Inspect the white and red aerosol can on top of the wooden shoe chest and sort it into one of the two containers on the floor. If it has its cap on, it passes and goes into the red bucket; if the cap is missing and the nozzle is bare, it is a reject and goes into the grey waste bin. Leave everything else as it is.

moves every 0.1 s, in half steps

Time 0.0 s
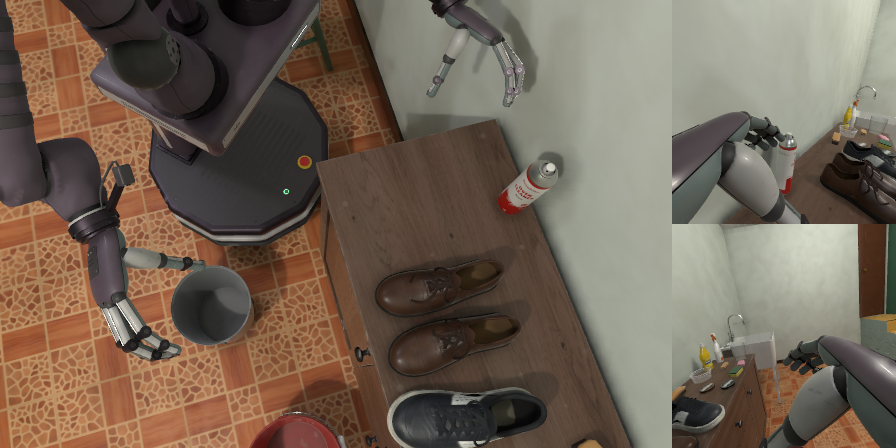C573 R454679271574560468486467407114t515476637i521609641m504609641r487610636l472611618e405601381 L567693367499563422410533528114t515524637i521391641m504391641r487390636l472389618e508607474

R500498502t500501500i500499500m500499500r500499500l500499500 L498498502
R509500509500498500500t500511502i500488500m500488500r500488500l501490503
R527502520502494502500
R552504536504488501500t500509501i500490500m500489500r500489500l500493501
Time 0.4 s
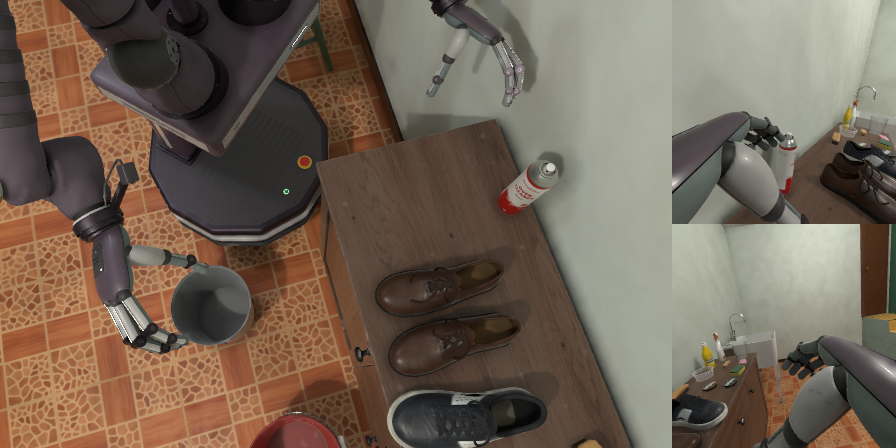C573 R457680272574560470488468406097t515486639i521598641m504598641r487599636l473601621e405601381 L567693367499563423410533528114t515524637i521391641m504391641r487390636l472389618e508607474

R577506553505482503500t500504500l500496500
R597508564507478505500t500506501m500499500
R610510570507476505500t500511502i500495500m500498500
R616510571507474505500t500499500i500499500m500499500
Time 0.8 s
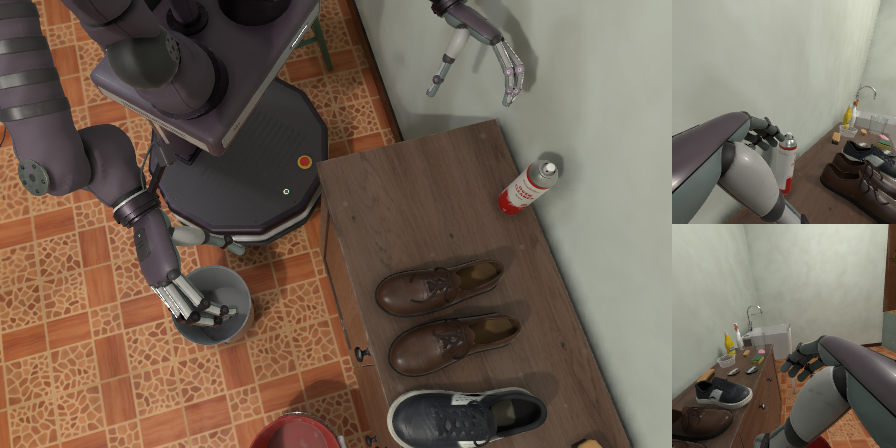C573 R472681282575563481500471404083t515495641i521593641m504594641r488595636l473598621e404602384 L567693367499563423410533528114t515524637i521391641m504391641r487390636l472389618e508607474

R620510570509474505500t500496499 L500500500
R622510568509474507500
R625510563509474505500
R627510561507474505500
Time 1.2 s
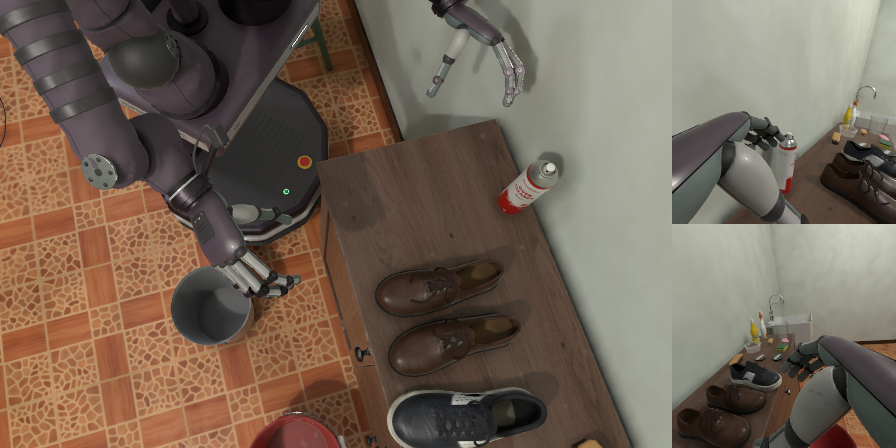C573 R492683294575566495514476404089t515490640i521594641m504594641r488595636l473598621e404602380 L567693367499563423410533528114t515524637i521391641m504391641r487390636l472389618e508607474

R629510559507474505500
R631510559507474505500
R630512555509474505500
R632512552509474505500
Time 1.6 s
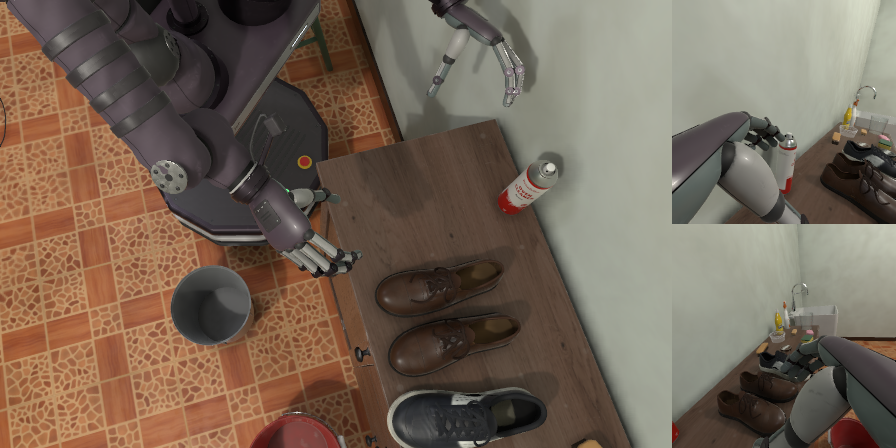C573 R513686303573568509529481406089t515490640i521594641m504594641r488595636l473598621e407601369 L568693367499563423410533528114t515524637i521391641m504391641r487390636l472389618e508607474

R633510548509474505500
R635510546509474505500
R636508543509474505500
R628508539507476505500
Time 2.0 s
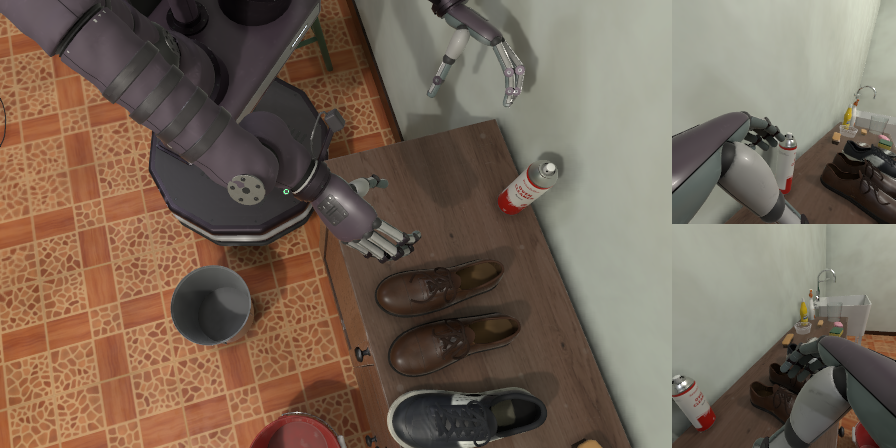C573 R535688311568570522543487411089t515490640i521594641m504594641r488595636l473598621e415604352 L568693367499563423410533528114t515524637i521391641m504391641r487390636l472389618e508607474

R614508533507478503500
R601508527505480503500e546548394
R603506522507480503500e541568376
R615504521507480503500e548594357
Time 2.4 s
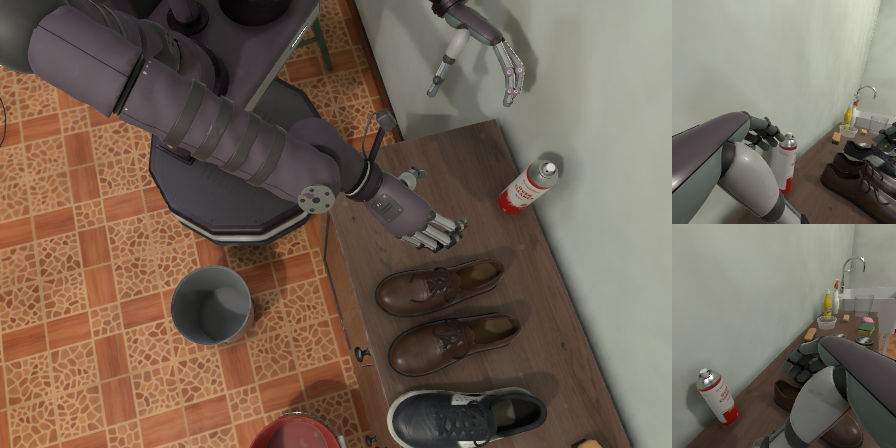C573 R553690316563571533554491416089t515490640i521594641m504594641r488595636l473598621e423611334 L568693367499563423410533528114t515524637i521391641m504391641r487390636l472389618e508607474

R627502521509478503500e566616352
R637504521509476503500e586632365
R637506519509476503500
R637508519507476503500 L498498502
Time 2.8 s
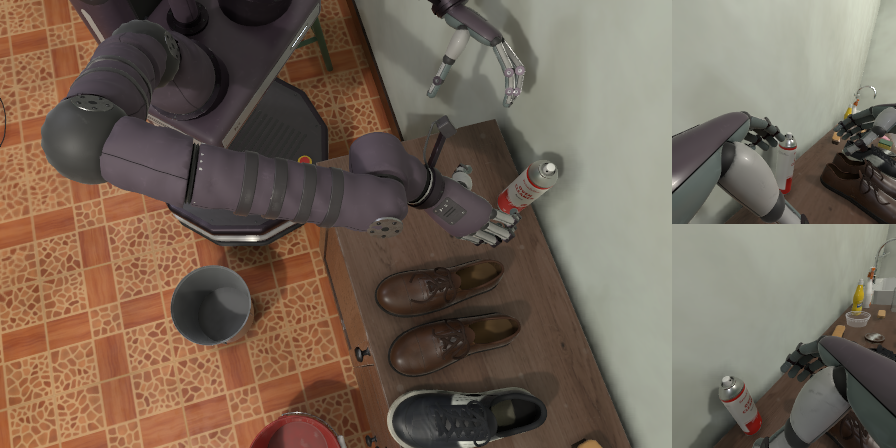C573 R574691320556570544564497424089t515490640i521594641m504594641r488595636l473598621e435631311 L568693366499563423410533528114t515524637i521391641m504391641r487390636l472389618e508607474

R620508518507478503500
R601508515505482503500
R569506512504488501500
R538504508
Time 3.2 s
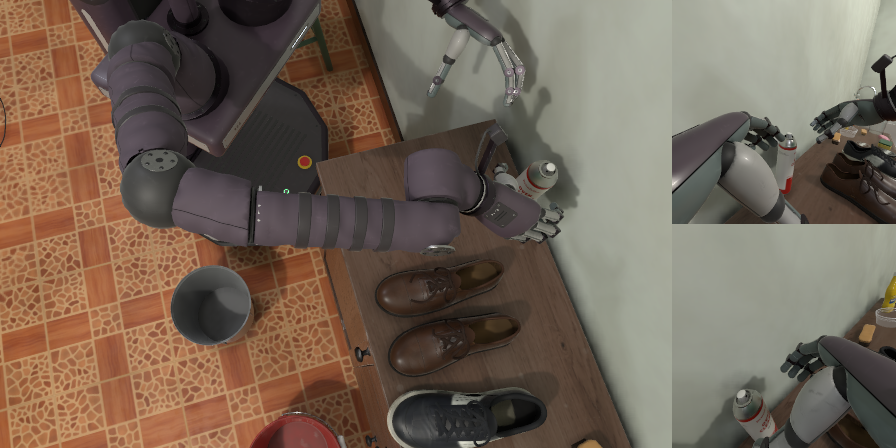C573 R590693322550570551572500430089t515490640i521594641m504594641r488595636l473598621e451649303 L568693367499563423410533528114t515524637i521391641m504391641r487390636l472389618e508607474

hold
hold
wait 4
R498496502
R496496503
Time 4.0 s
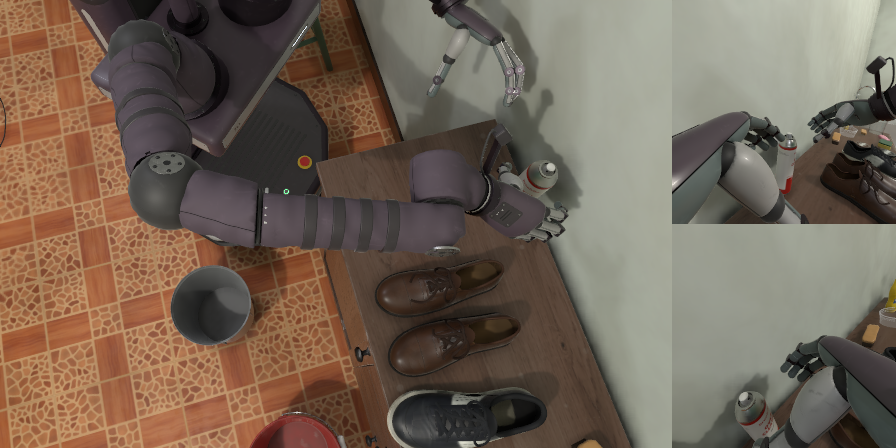C573 R591693322550570552572500431089t515490640i521594641m504594641r488595636l473598621e453650303 L568693367499563423410533528114t515524637i521391641m504391641r487390636l472389618e508607474

hold
hold
hold
R500500502l500499500
R507510509500498500500
